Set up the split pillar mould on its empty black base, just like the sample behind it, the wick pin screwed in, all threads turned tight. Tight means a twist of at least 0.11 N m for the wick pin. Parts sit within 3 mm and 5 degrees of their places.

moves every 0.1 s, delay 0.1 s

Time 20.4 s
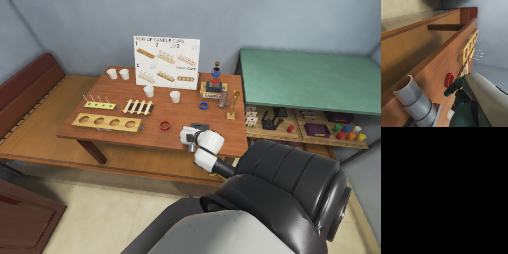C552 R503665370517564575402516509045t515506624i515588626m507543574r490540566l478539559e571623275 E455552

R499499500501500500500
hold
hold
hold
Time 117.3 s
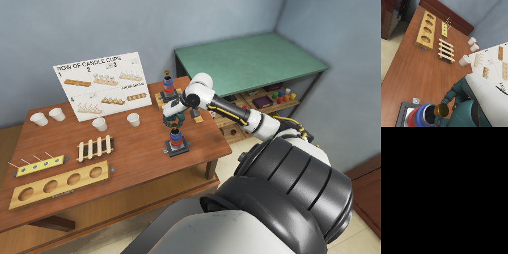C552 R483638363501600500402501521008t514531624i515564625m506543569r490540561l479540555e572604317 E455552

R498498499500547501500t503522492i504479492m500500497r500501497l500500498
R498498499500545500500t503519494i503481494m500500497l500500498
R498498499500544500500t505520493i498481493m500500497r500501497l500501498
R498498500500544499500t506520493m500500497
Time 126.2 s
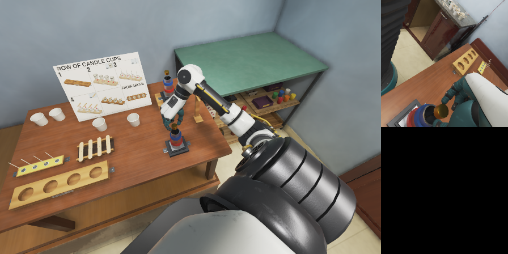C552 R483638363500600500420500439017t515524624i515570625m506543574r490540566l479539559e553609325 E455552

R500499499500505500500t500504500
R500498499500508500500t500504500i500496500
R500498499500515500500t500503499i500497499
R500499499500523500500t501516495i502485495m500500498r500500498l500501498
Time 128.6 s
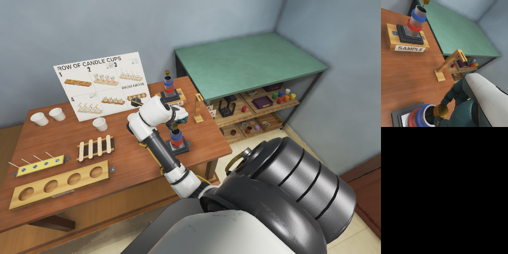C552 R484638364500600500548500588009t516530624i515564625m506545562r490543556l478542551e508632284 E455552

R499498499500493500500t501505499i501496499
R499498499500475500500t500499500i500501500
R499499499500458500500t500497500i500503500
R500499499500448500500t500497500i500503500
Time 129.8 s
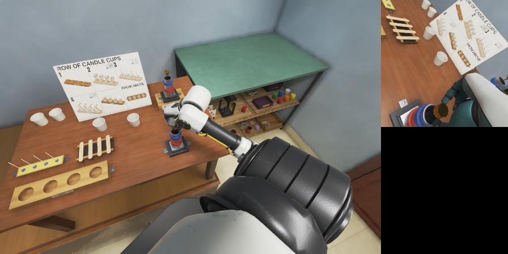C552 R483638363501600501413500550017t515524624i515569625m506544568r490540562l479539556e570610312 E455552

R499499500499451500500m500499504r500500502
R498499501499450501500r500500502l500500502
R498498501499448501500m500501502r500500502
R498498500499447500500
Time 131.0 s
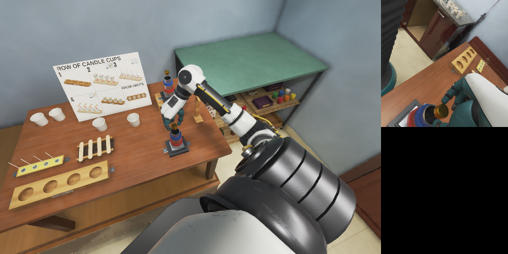C552 R483638363500600500419500442017t515524624i515570625m506543574r490540566l478539559e554609325 E455552

R499499499500503500500
R500499499500505500500i500496500
R500499499500508500500t500503500i500496500
R500499499500515500500t500498500
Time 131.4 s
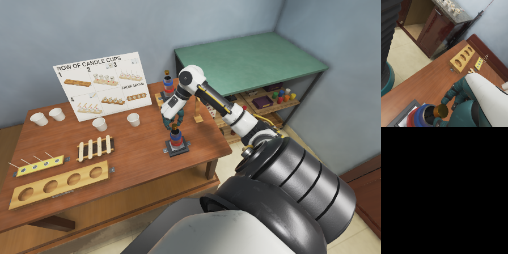C552 R483638363500600500415500447012t515528624i515566625m506543574r490540566l478539559e556608324 E455552

R499499499501523500500t501506499i501494499
R500499499501534500500t502522493i503479493m500500498r500500498l501500498
R500499499500542500500t504536485i506467484m500500497r500500497
R500498499500545500500t504535484i506467483m500500497l501500497
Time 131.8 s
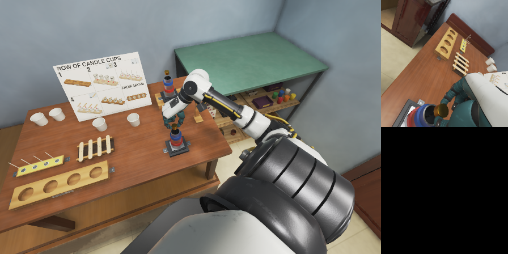C552 R483639363501600500401501487008t515531624i516564625m506543572r491540564l479539558e568603321 E455552

R499498499500547500500t504532486i506467484m500500497r500500497
R499498499501547500500t505529488i505471487m500500497r500500497l500500498
R499498500501548500500t507526490i504474489m500500497l500500498
R499498500501547500500t509522492i503478491m500500497r499500497l500500498
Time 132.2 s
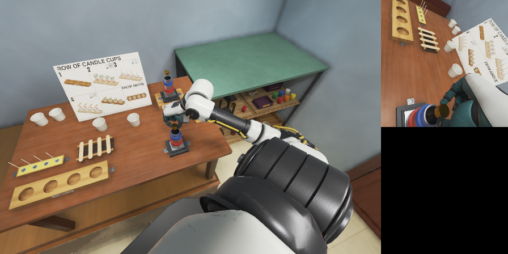C552 R483639363500600499413500549007t509531623i517563625m507543568r491540561l479539555e569612310 E455552

R499498501501544500500t511517495i501483494m500500497l500501498
R500498500501530499500t513516496i500485495m500500497r500501497l500501498
Ri499485495m500500497l500501498
Rt515515496i499486496m500501498r500501498l500501498
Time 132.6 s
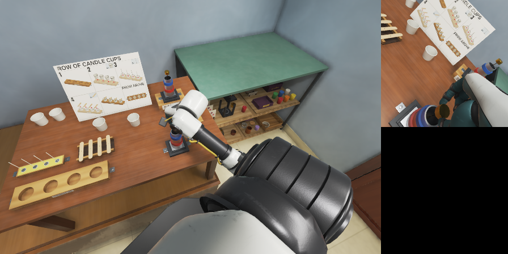C552 R484638363500600500440500580007t507531623i518563625m507543565r490541558l479541553e553627298 E455552

R501498501500501499500t516515496i499487496
Rt514514496i500488496m500501499r499501499l500501499
Rt511512497i501490497m500501499
R497498497500503500500t510520493i503482494m500500501r500501500
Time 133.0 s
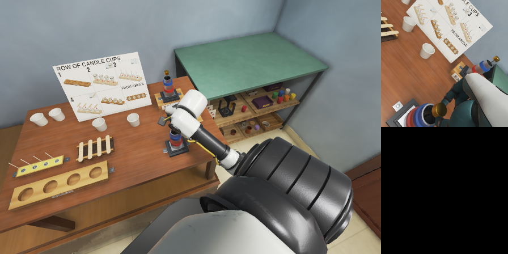C552 R484638364500600500441500581008t514531624i515563625m507545563r490542557l478542551e551627298 E455552

R497498497500510500500t510533485i506470486l501500501
R497499497500517500500t511539480i508463480m500500501
R496498497500520500500t512540480i508462480m500501500l501500500
R496498497500521500500i508463480m500501499r500501499l500500499
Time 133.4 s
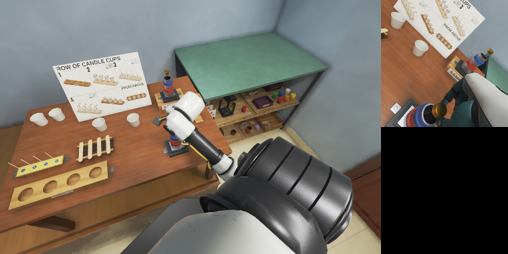C552 R484638363500600500458500591006t510533623i515563625m507545564r490542557l479542552e541631292 E455552

R497498498500520500500t515539480
R497498498500517500500t517538479
R497498498
hold
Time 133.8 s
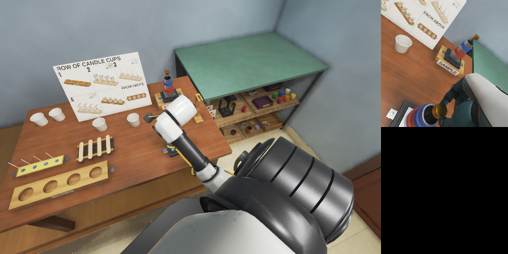C552 R484638363500600500478500598005t507534623i516562625m507545563r490543556l478542551e531634287 E455552

Rt520538480i508463480
hold
R497498498500501500500t521538479
R497498498500507500500
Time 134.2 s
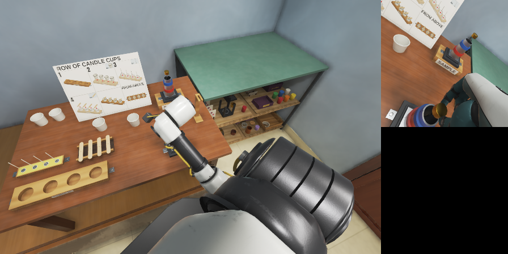C552 R484638363500600500479500598005t507534623i516562625m507545563r490543556l478542551e530634287 E455552

R496498498500514500500
R496498498499518500500
R494498498499518500500t520537479i508465481
R493498498500512500500
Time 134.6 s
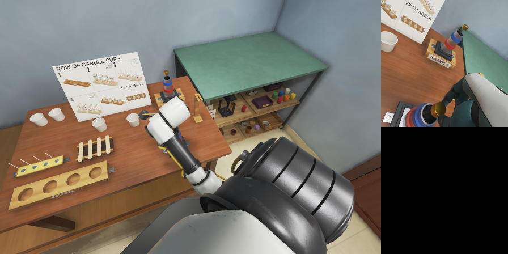C552 R484639363501600500500500600001t510536622i516560624m507545563r490543556l478542551e521634284 E455552

Rt509534482i507465480
R492498499500501501500
hold
hold
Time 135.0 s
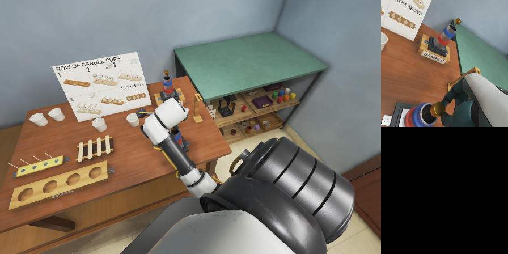C552 R484638363500600501506499600000t509555614i516558624m507545563r490543556l478542551e519634283 E455552

Rt509511494i506470483
Rt506492504i502488494m500498504r500499502l500500502
Rt502468510i499512501m500498508r500498507l501497504
Rt501461510i499523502r500498508l501498507
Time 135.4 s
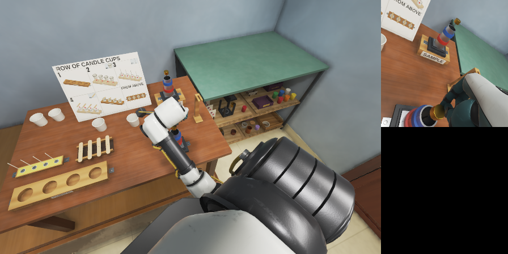C552 R484638363501600501506499600000t508555614i516559623m507544565r490542559l478541553e518634283 E455552

R494499494t502455509i498525502
Rt506449508i499515501r500499504l500500504
Rt511450505i500504500m499500504r500500502
Rt509483501i500499500
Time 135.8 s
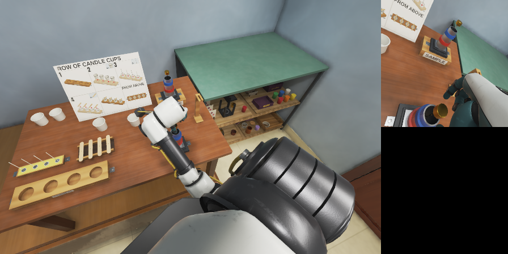C552 R483638363500600500505500600043t512505623i515582625m506544571r490540565l479539559e519634284 E455552

Rt504505501m500500503r500500501
Rt500514501
Rt499512501
Rt499506500
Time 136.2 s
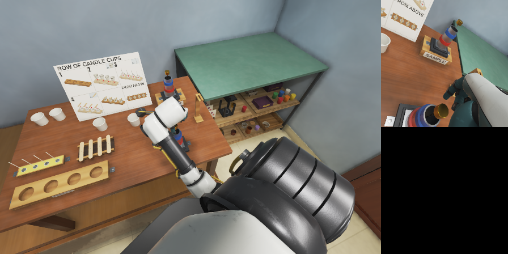C552 R484638363500600500505500600036t515511624i515581626m506544574r490540566l479539559e520634284 E455552

hold
hold
R499494499
R500486499
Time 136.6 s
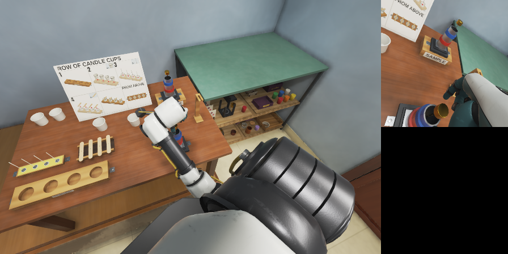C552 R484638363500600500505500600034t515513624i515581626m506544574r490540566l479539559e520634284 E455552

R504475496
R510468489
R514467484
R514473484
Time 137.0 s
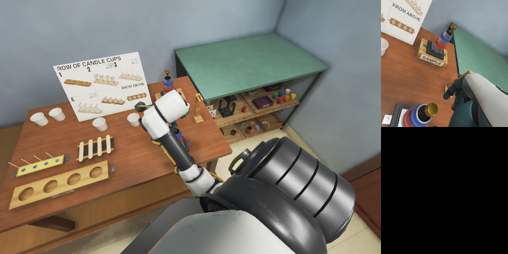C552 R487627360500600500505500600034t515513624i515581626m506544574r490540566l479539559e518633287 E455552

R510482488
R505491494
hold
hold
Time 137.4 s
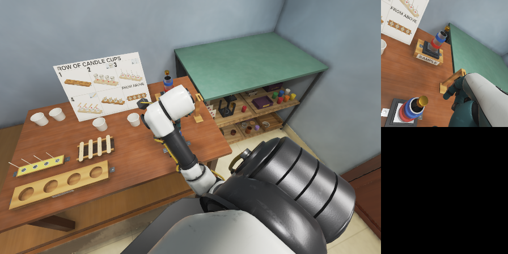C552 R490623357500600500505500600034t515513624i515581626m506544574r490540566l479539559e518633289 E455552

hold
hold
hold
hold
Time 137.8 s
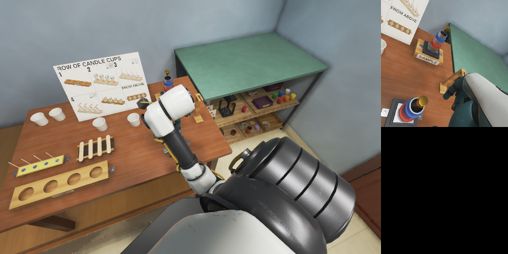C552 R490623357500600500505500600034t515513624i515581626m506544574r490540566l479539559e518633289 E455552

hold
hold
hold
hold
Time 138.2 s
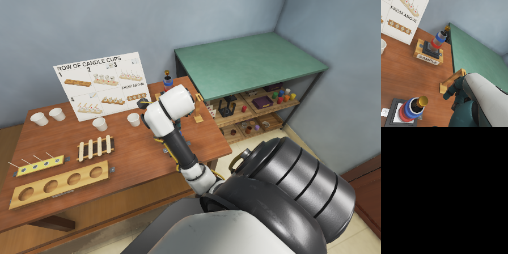C552 R490623357500600500505500600034t515513624i515581626m506544574r490540566l479539559e518633289 E455552

done
